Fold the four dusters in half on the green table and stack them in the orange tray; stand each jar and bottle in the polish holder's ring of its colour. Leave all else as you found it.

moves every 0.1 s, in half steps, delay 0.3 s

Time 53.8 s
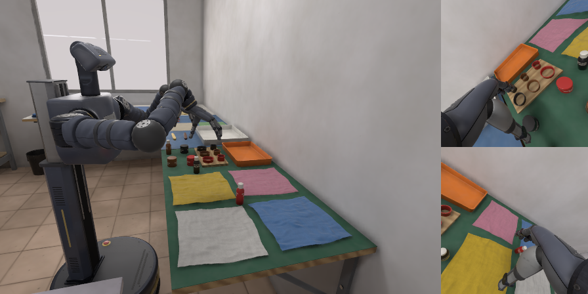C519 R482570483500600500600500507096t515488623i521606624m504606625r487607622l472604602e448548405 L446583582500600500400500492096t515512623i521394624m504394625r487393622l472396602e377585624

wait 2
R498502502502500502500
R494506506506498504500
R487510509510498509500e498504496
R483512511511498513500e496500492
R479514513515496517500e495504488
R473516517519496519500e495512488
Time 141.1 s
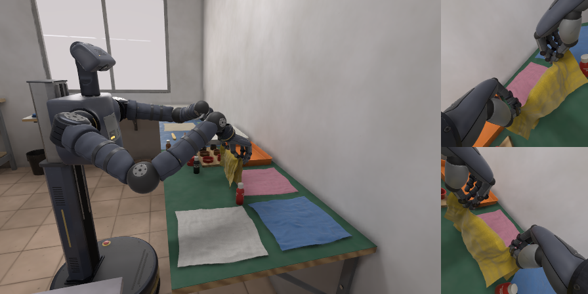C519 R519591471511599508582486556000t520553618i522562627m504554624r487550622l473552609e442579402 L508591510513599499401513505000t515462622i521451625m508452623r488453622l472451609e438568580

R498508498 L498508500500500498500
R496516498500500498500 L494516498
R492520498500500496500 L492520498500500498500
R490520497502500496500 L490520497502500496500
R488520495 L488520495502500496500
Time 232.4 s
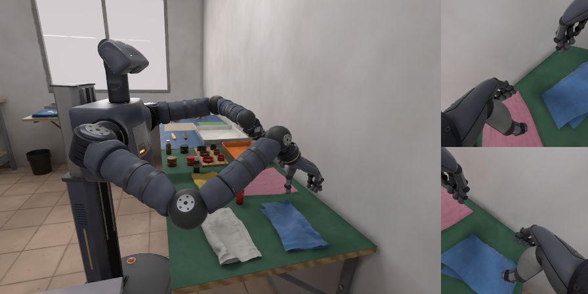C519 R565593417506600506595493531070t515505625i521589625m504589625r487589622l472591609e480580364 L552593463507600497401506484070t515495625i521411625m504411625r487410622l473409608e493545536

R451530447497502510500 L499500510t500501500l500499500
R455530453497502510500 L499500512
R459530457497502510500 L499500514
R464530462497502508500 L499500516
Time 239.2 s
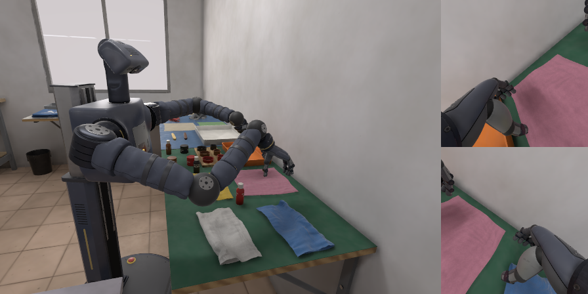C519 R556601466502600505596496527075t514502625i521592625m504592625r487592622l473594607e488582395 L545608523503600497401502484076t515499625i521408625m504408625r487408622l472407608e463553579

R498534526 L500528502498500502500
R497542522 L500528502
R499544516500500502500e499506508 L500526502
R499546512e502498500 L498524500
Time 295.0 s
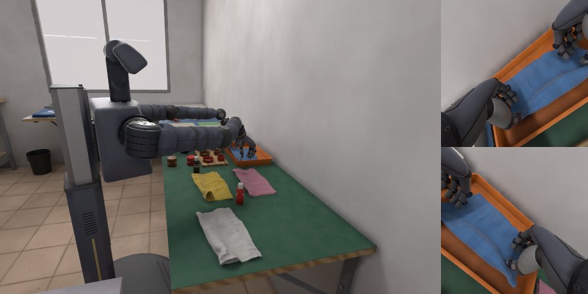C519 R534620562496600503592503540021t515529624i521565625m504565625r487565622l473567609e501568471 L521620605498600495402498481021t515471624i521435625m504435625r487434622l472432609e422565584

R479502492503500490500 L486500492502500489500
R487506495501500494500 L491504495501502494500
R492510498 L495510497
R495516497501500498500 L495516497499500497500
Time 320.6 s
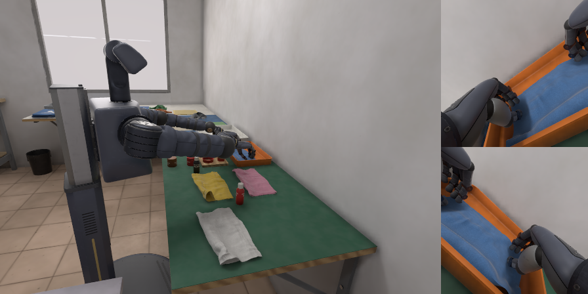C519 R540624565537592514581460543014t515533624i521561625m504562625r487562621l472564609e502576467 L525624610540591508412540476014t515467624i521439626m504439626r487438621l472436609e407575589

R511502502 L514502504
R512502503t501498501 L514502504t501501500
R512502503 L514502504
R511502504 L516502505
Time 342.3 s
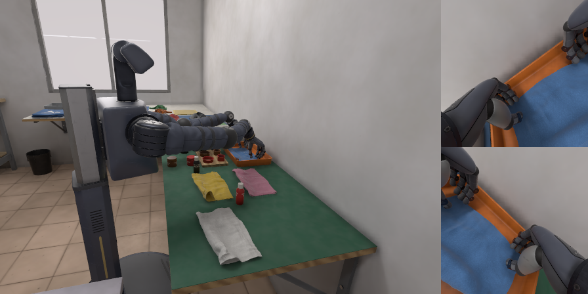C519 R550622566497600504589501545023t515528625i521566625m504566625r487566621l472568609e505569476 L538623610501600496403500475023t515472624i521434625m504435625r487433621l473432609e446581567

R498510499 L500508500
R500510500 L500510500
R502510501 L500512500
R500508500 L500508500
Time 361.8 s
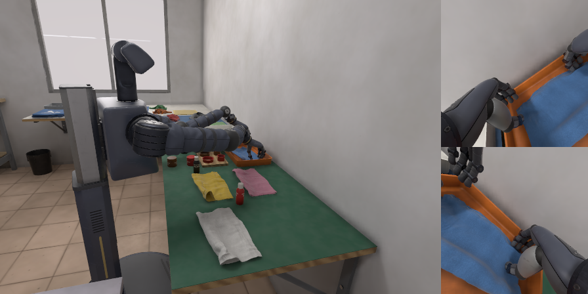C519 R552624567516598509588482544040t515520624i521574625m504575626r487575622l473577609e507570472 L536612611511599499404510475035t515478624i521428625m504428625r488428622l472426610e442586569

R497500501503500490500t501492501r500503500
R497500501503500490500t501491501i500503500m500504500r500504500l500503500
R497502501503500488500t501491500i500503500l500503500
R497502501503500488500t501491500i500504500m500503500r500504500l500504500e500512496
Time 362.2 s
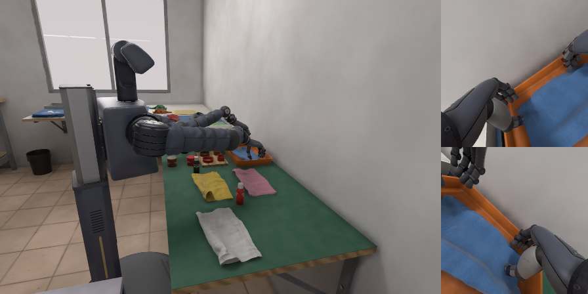C519 R551623567522597511586475544048t515515624i521578625m504578626r487578622l473581609e508569472 L536612611511599498404510475035t515478624i521428625m504428625r488428622l472426610e442586569

R496502502503500488500t500491500m500503500
R497500501503500488500t500490500i500504500m500504500r500504500l500503500e499516497
R496500500503500488500t501490499l500502500
R497502501504500489500t501490499i500503500m500503500r500504500l500502500
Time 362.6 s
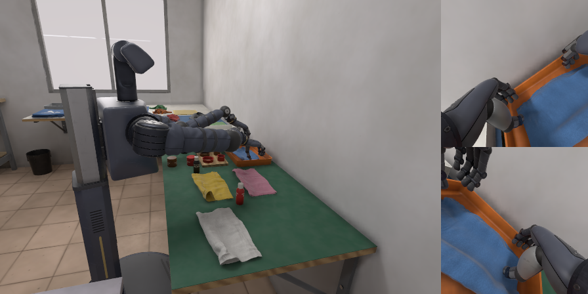C519 R551622568530594513584467543057t515511625i521582625m504582626r487583622l473585609e508571471 L536611611511599499404510475035t515478624i521428625m504428625r488428622l472426610e442586569

R497502501503500490500i500502500m500502500l500502500
R497504501502500492500e498514496
R498504499501500494500
Rt501496500
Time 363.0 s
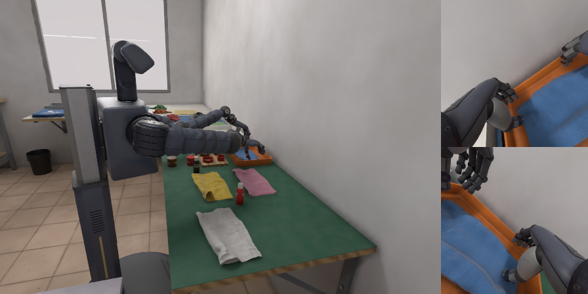C519 R551621568538591515581459543066t515505624i521585626m504585626r487587622l472588609e509572470 L536611611511599499404510475035t515478624i521428625m504428625r488428622l472426610e442586569

hold
Rt501497500
Rt500497500
R500498500t500498500 L502498501
R500488500t500499500r500498500l500498500 L500496500
R500478500t500506501i500498500m500498500r500493500l500494500 L498494499
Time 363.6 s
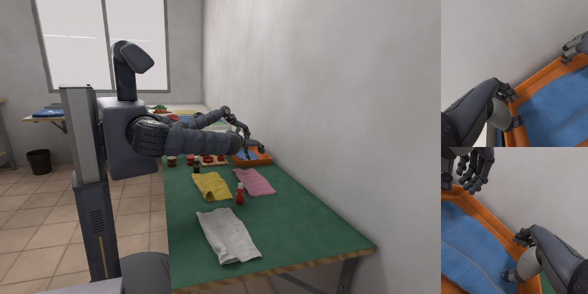C519 R551621568540590516580457542067t515505624i521586626m504586626r487587622l472589609e508574470 L536611611511599499404510475035t515478624i521428625m504428625r488428622l472426610e442586569

R498472499t500504500i500499500m500499500r500499500l500499500 L497492498
R498472499t500507500i500497500m500498499r500495500l500496499 L496492500
R496472500t500515499i500492500m500495499r500497500 L496492500
R497474498t500502500i500499500m500499500r500501500l500501500 L495490497
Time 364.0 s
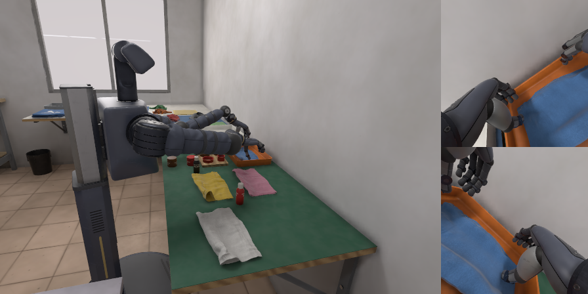C519 R551618568540590516580457542064t515506625i521585626m504585626r487583622l472584610e509572469 L536611611511599498404510475035t515478624i521428625m504428625r488428622l472426610e441586569

R496474495499502502500t500509499i500494499m500496500r500501500l500502500 L491488495
R492472486499502506500t500496500i500502500m500500501 L488488488501502498500
R487472474498500511500t500501500i500497500m500496500r500496500l500496500 L487484479
R483472462496500514500t500504500i500497500m500499500 L486482469502504497500
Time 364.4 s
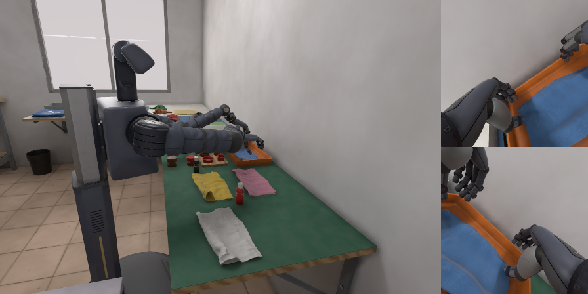C519 R550612568540590516580457542051t515515624i521581626m504582625r487582622l472585609e511569468 L535609611511599498404510475035t515478624i521428625m504428625r488428622l472426610e441587569

R483470450496502519500t500503500i500497500m500497500e529476459 L483480458503504495500t500501500m500499500r500499500l500499500
R479472441494502522500t500507500i500496500m500498500r500495500l500495500 L481480449501504494500
R478476434494502522500t501519497i500490499m500493499r500494500l500493500 L480482444500506496500
R479482432495504520500t500502500i500496500m500495500l500496500 L482486440502506497500
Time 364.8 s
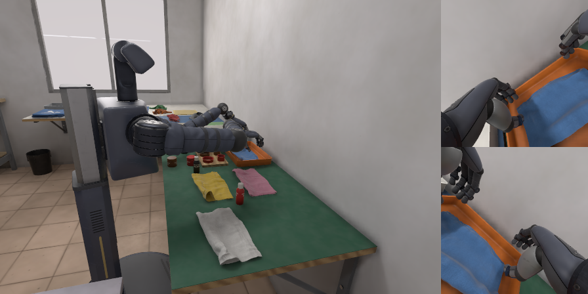C519 R547606561532594514584465542046t515517624i521577625m504579625r487580622l472582609e516566461 L532605605514599500403513477035t515478624i521428625m504428625r488428622l472426610e437593568

R481488431494504518500t500499500i500497500m500495500r500496500l500496500 L484490437501506498500
R483496430496502511500t499496501m500500501 L486496436e480522498
R486500429498502508500t500506499i500496500m500499500r500497500l500497500 L487500435t500499500r500501500l500501500e480516502
R488502426498502508500t500502500i500498500m500499500 L488502430499502502500t500495500i500502500m500502500
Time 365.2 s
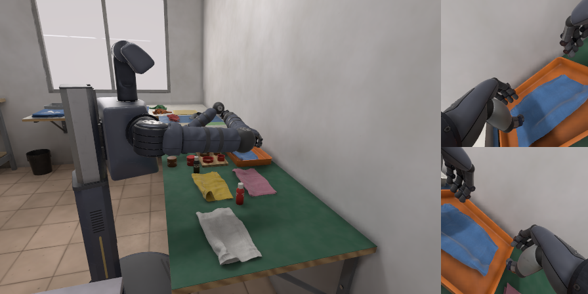C519 R541601544516598509589481541032t516525624i521571625m504573625r487573622l472576609e522564449 L528601591517598501403517482036t515479624i521428625m504427625r488427622l472426610e434601565

R488502421498502508500t501511498i500493499m500495499r500497500l500497500e514498432 L490500422498502503500t500498500r500502500l500502500
R490502418499502506500t500498501i500499500m500499500e513498426 L490502415498502503500t501493499i500504499m500502499e496510495
R491502416500502504500t500506499i500496499m500498499e508500423 L491502413500502504500t500499500i500502500m500502500r500502500l500502500e497506498
R491502416498502503500t499494501i500502500m500498500e503500423 L490502415499502506500t500495499i500503500e502500497
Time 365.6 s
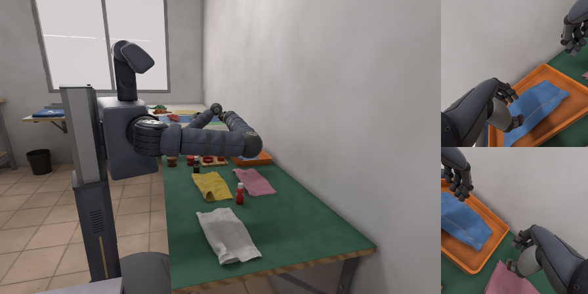C519 R538601530512599508590486540028t515528623i521569625m504572625r487571622l472573609e525564434 L525601578517599500403517483033t515476624i521429625m504428625r488428622l472426610e431605563

R490504418497502505500t499496501i500501501r500499500l500499500e499500423 L492502412497502505500t500501501i500501501m500502501r500502500l500502500e505496499
R492504419t500499500i500501500m500500501e496500424 L494502415497502505500t500494499i500503499m500502499e507490504
R493504422498502503500t500499501i500500501m500498501r500498500l500498500e492500426 L495504418499502506500t500501501i500501500m500502500r500502500l500502500e512490500
R493504429t501505499i500498499m500499500e489498431 L495502423e513486501
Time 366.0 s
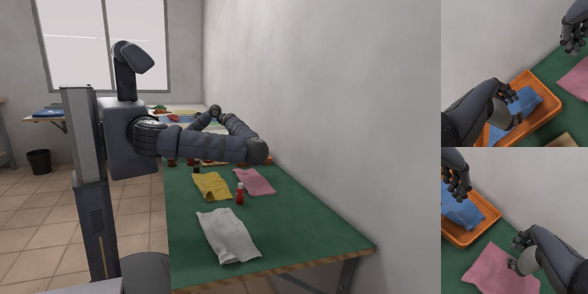C519 R536601511509599507591489539023t515530623i521566625m504569625r487569622l472571609e526564417 L523602558513599499402513484027t515473624i521432625m504431625r488430622l472428610e431606563

R495504434498502503500t500499501i500500501m500498500 L494504427498500503500i500498501m500499501r500502500l500502500e514486499
R495504441t500499500 L495504437497500505500t500501500i500500501m500501500e515482502
R495506449501502503500m500499500 L497506442498502503500e516476509
R494508455 L496506451499502502500i500501500e512478512
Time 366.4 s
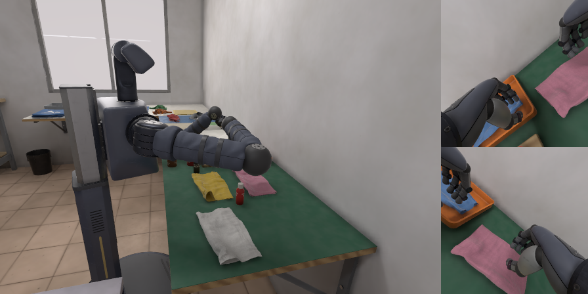C519 R534603493506600506592492538022t515530624i521566625m504567625r487567622l472569609e524564401 L522603538509600498402509484025t515473625i521433625m504432625r488432621l472430610e434603563

R495508462499502502500i500499499 L497508459499502502500m500501500e511488502
R496510467 L496512463499502502500e508490498
R497516470499500502500 L497516466e506490501
R497520473499500502500 L498518471499500502500e505496499
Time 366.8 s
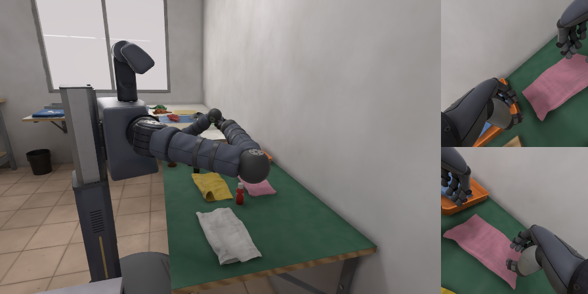C519 R533604482505600506593493536024t515527624i521567626m504566625r487567622l472569609e521564390 L521604527507600498401507485025t515473624i521434626m504433625r488433621l472431610e436599565

R498520476499502502500 L498518476499502502500
R498518480 L497520477
R497518485 L498520480
R499518486 L498516483
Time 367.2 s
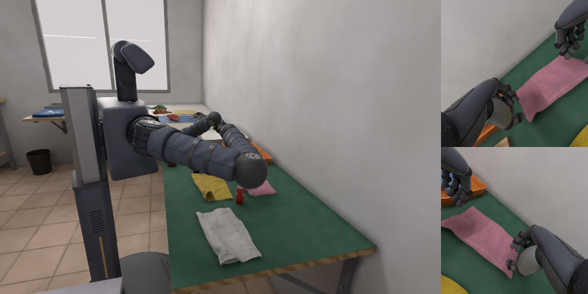C519 R532608476504600506593494536024t515527624i521566625m504566625r487567622l472569609e518564384 L520608520506600497401506486024t515473624i521434626m504434625r488433621l472431610e438598564

R498514487 L499514486
R500508493 L501508491
hold
hold
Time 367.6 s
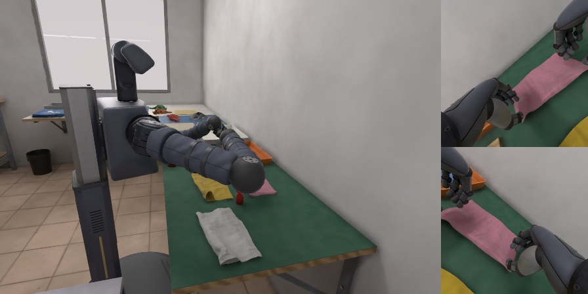C519 R532612473504600506593494536024t515527624i521566625m504566625r487567622l472569609e516565380 L520611517506600497401506486024t515473624i521434626m504434625r488433621l472431610e437601562

L499500502
hold
hold
R499506502 L502506501
R501512503 L502512504
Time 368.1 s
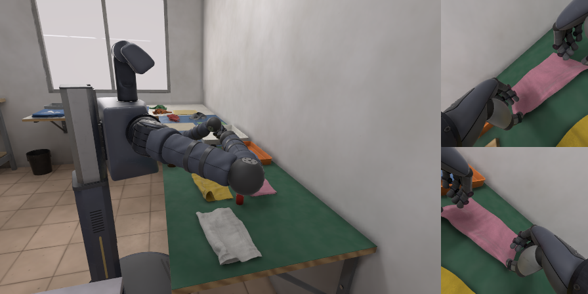C519 R532612473504600506593494535024t515527624i521566625m504566625r487567622l472569609e515565380 L520612516506600497401506486024t515473624i521434626m504434625r488433621l472431610e437601562

R501516503 L504516505
R502518504500498500500 L504518505500498500500
R501520505 L504520505
R501522503 L502522504
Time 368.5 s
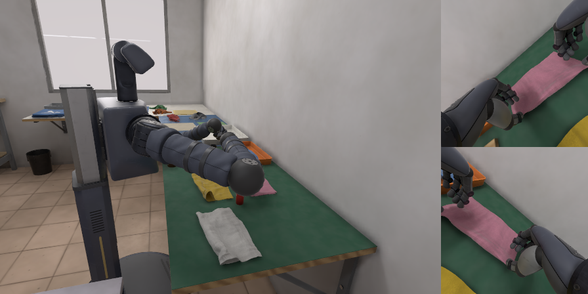C519 R532615473504600506593494535024t515527624i521566625m504566625r487567622l472569609e515566380 L521614517506600497401506487024t515473624i521434626m504434625r488433621l472431610e437602562

R501522503 L502522504
R501522503 L502522504
R501522503 L501522503501498498500
R501522503 L502524501
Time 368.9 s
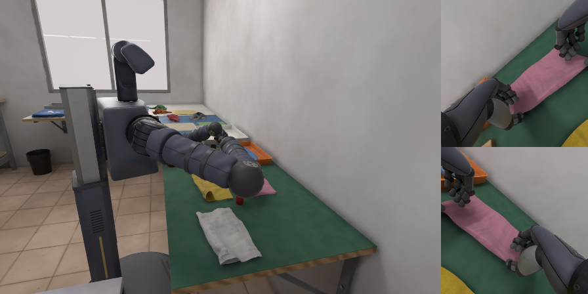C519 R533620474504600506593494536024t515527624i521566625m504566625r487567622l472569609e515568381 L521620518506600497401506486024t515473624i521434626m504434625r488433621l472431610e435603561

R499522502 L500522500
R500520500 L499518502
R500516500 L499516502
R500512500 L500514500
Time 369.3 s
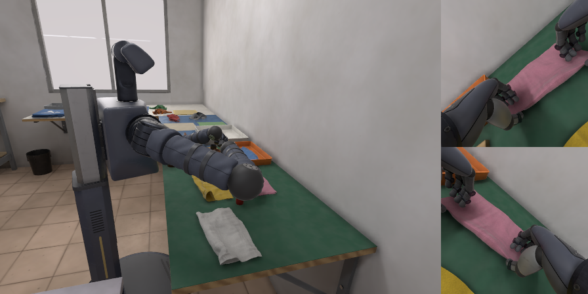C519 R533624474504600505593495536024t515527624i521566625m504566625r487567622l472569609e515571382 L522624518507600498401506485024t515473624i521434626m504434625r488433621l472431610e433606561

R500508500 L500508500
hold
hold
Rt501505499i500498500m500498500r500494500l501494500 Lt500497500i500505500m500504500r500504500l500505500
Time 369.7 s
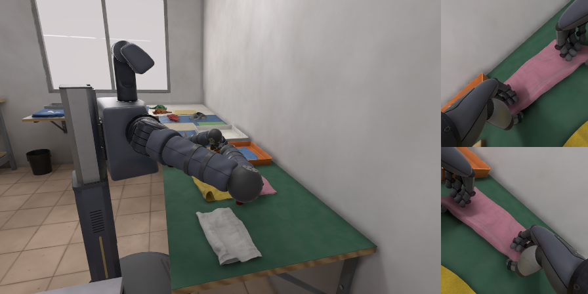C519 R533626475504600506593494536024t515527624i521566625m504566625r487567622l472569609e515571382 L522627518507600498401507485024t515473624i521434626m504434625r488433621l472431610e432607561

R503504499t502520494i500491497m500494498 Lt500496500i500506500m500505500r500505500l500506500
Rt504535486i499483494m500490496 Li500506500m500505500l501506500
R502502501t505539480i499479492m501488495l500498500 Lt500495500i500507500m500505500r500505500l501507500
R500500500t504527485m501490496r500498500l500498500 Lt500494500i500506500m500505500r500505500l500506500
Ri500483493r500497500l500497500 Li500507500m500505500r500505500l500506499
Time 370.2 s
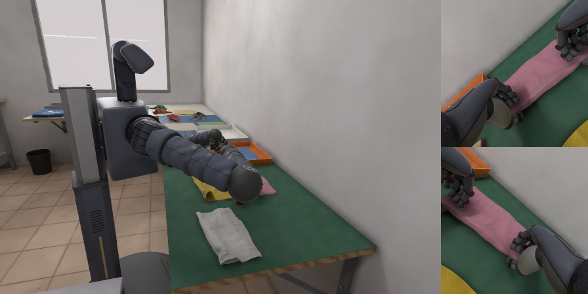C519 R533627474504600506593494536001t517544620i521558622m504562624r487561622l473563609e515572382 L521627518507600497401506485019t515472625i521439626m504438625r488438621l472437610e432607561

Rt504525484i500481492m500491497r500497500l500497500 Lt500492499i500507499m500505499r500505500l500506499
Rt504526484i499480492m500490497r500497500l500497500 Lt500492499i500507499m500505500r500505500l500506500
Rm500489497r500497500l500497500 Lt500492499i500507499m500505500r500505500
R503502499t504527483i499479491m500489496 Lt500492499m500505500r500505500l500505500
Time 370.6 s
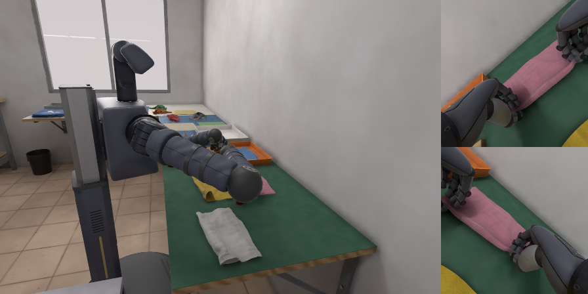C519 R533627474504600506593494536000t517547619i522559624m505559623r487558622l473560609e515572382 L521627518507600497401506485008t515468625i521448626m504445625r488444622l472445609e432607561

Rm500489496r500498500l500498500 Lt500492499m500506500r500505500
Rt506528483i504478491r500498500l500498500 Lt500498499m500506499r500505500
Rm501489496 Lt501488496i499507497m500503498
Lt503470488i497515493m501507495
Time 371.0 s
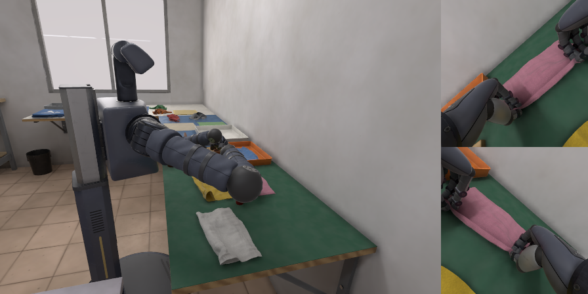C519 R533627474504600506593494536000t515547619i516559624m504558624r487556622l473558609e515572382 L522626518507600497401507485001t515465625i522451625m504448626r488449622l472450609e432607561

R500502500t506529482i503477490m501488495r500498500l500499500 L499504502499500502500t506456477i496522488m501511493
Rl500498500 Lt507453473i495524486m501512493
R500496500t505530482i502476490 L501498503i494525486
R502490501 L502490501
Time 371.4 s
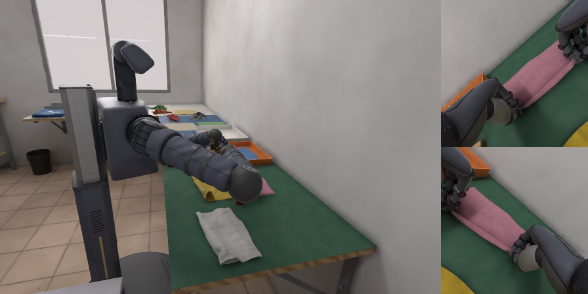C519 R533627474504600506593494536000t516547620i518559624m504557624r487554622l472556609e515572382 L522627518507600497401506485000t516463625i524452625m504450625r488453622l472451609e432607561

R503482502i499475489m501490495r500499500e503488499 L503484502t506456473
R504478500t504529481i498474488m501490495r500498500l500499500e503484499 L503478502
R504476500 L504476500
R503478502t503529481m502491496l500498500 L506476501
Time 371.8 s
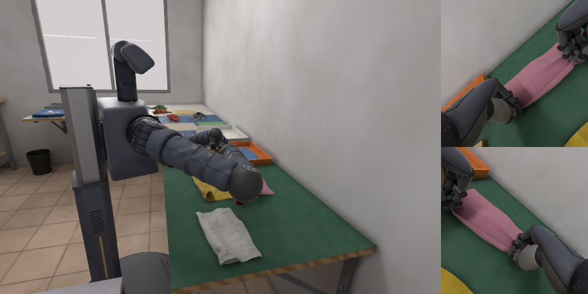C519 R533624475504600506593494536000t518549620i522559626m503553623r487552622l472554609e515570382 L522624518506600497401506485000t515461624i522450626m503451625r488453622l472451609e433606561

R505480503 L506480501
R505482503r500499500 L504484500
R504490500i496474488m501491496 L502488501
hold
